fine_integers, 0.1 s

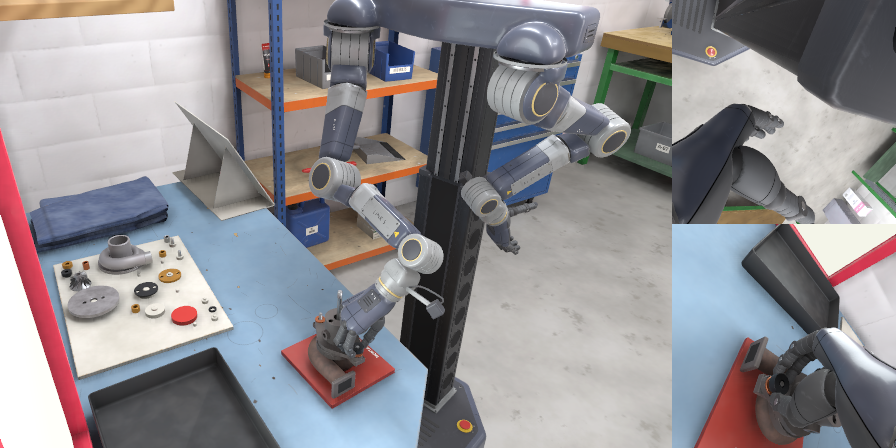R 402 108 99, -7 -19 -98, 95 -32 0, 16, tips 13 31 123, 23 63 124, 6 61 123, -9 40 59, -21 39 53. L -149 186 190, -91 39 -14, -2 29 96, 96, tips 15 12 123, 21 -106 124, 4 -106 125, -13 -107 122, -28 -104 102. Base. Camera 1070 609 869, -66 -56 -50, -66 75 3
40239,10833,9863,24511,17618,-2483,1596,1331,3084,12347,2332,6278,12436,563,6082,12338,-946,3968,5877,-2108,3950,5329,-14851,18564,19049,8263,-16943,-12402,9600,1507,1200,12309,2108,-10567,12423,401,-10621,12530,-1253,-10689,12155,-2813,-10438,10221,0,0,0

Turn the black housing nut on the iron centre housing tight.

40407,10913,9941,28058,12029,-2834,178,1831,4684,11847,2232,5678,12236,563,5682,12238,-946,4068,5677,-2105,4080,5197,-14818,18586,19054,8255,-16925,-12403,9600,1507,1200,12309,2108,-10567,12423,401,-10621,12530,-1253,-10689,12155,-2813,-10438,10221,7,6,1
